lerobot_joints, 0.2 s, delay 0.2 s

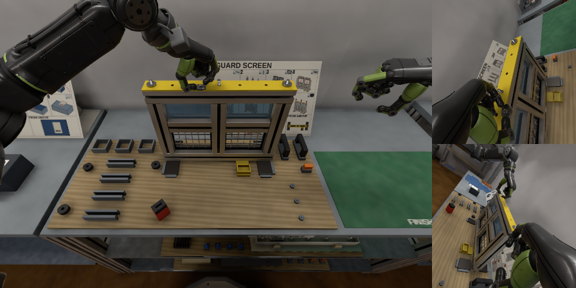R joints 78 76 -62 86 135 -77 -60, 463 -341 343, 12 32 -94, 32 88 35, 25, tips 16 19 106, 17 75 108, 6 44 74, -10 40 66, -22 39 59. L joints 90 30 -67 93 82 -76 10, 530 40 349, 5 2 -100, -62 79 -2, 9, tips 18 -30 106, 18 -65 107, 6 -44 67, -10 -42 60, -21 -40 54. Torso joints 460. Base. Head 0 49. Camera 102 -2 627, 66 0 -75, 0 -100 0
{"right_j1.pos": 78.4, "right_j2.pos": 75.5, "right_j3.pos": -61.6, "right_j4.pos": 85.5, "right_j5.pos": 134.7, "right_j6.pos": -76.5, "right_j7.pos": -59.6, "right_grip.pos": 26, "right_thumb_x.pos": 16.3, "right_thumb_y.pos": 19.2, "right_thumb_z.pos": 106.5, "right_index_x.pos": 16.7, "right_index_y.pos": 74.6, "right_index_z.pos": 108.0, "right_middle_x.pos": 6.2, "right_middle_y.pos": 43.6, "right_middle_z.pos": 74.1, "right_ring_x.pos": -10.0, "right_ring_y.pos": 40.2, "right_ring_z.pos": 65.8, "right_little_x.pos": -21.6, "right_little_y.pos": 39.0, "right_little_z.pos": 59.4, "left_j1.pos": 90.5, "left_j2.pos": 29.8, "left_j3.pos": -67.2, "left_j4.pos": 92.8, "left_j5.pos": 81.6, "left_j6.pos": -76.0, "left_j7.pos": 9.7, "left_grip.pos": 9, "left_thumb_x.pos": 17.6, "left_thumb_y.pos": -30.3, "left_thumb_z.pos": 106.5, "left_index_x.pos": 17.9, "left_index_y.pos": -64.5, "left_index_z.pos": 107.3, "left_middle_x.pos": 6.1, "left_middle_y.pos": -43.8, "left_middle_z.pos": 67.3, "left_ring_x.pos": -9.6, "left_ring_y.pos": -41.9, "left_ring_z.pos": 60.1, "left_little_x.pos": -21.1, "left_little_y.pos": -40.4, "left_little_z.pos": 54.0, "t1.pos": 460.5, "forward.pos": 0.0, "left.pos": 0.0, "turn_left.pos": 0.0, "pan.pos": 0.0, "tilt.pos": 48.7}

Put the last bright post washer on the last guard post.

{"right_j1.pos": 78.5, "right_j2.pos": 75.6, "right_j3.pos": -61.5, "right_j4.pos": 85.8, "right_j5.pos": 134.6, "right_j6.pos": -76.4, "right_j7.pos": -59.4, "right_grip.pos": 26, "right_thumb_x.pos": 16.2, "right_thumb_y.pos": 19.1, "right_thumb_z.pos": 106.5, "right_index_x.pos": 16.7, "right_index_y.pos": 74.6, "right_index_z.pos": 107.9, "right_middle_x.pos": 6.2, "right_middle_y.pos": 43.7, "right_middle_z.pos": 73.4, "right_ring_x.pos": -10.0, "right_ring_y.pos": 40.4, "right_ring_z.pos": 65.5, "right_little_x.pos": -21.4, "right_little_y.pos": 39.1, "right_little_z.pos": 59.4, "left_j1.pos": 93.3, "left_j2.pos": 18.9, "left_j3.pos": -68.3, "left_j4.pos": 77.7, "left_j5.pos": 79.4, "left_j6.pos": -76.5, "left_j7.pos": 12.3, "left_grip.pos": 0, "left_thumb_x.pos": 17.5, "left_thumb_y.pos": -34.3, "left_thumb_z.pos": 105.1, "left_index_x.pos": 18.6, "left_index_y.pos": -60.6, "left_index_z.pos": 106.5, "left_middle_x.pos": 6.1, "left_middle_y.pos": -43.8, "left_middle_z.pos": 66.3, "left_ring_x.pos": -10.6, "left_ring_y.pos": -41.9, "left_ring_z.pos": 59.1, "left_little_x.pos": -21.1, "left_little_y.pos": -40.4, "left_little_z.pos": 53.2, "t1.pos": 460.5, "forward.pos": 0.2, "left.pos": 0.1, "turn_left.pos": 0.0, "pan.pos": 0.0, "tilt.pos": 48.6}
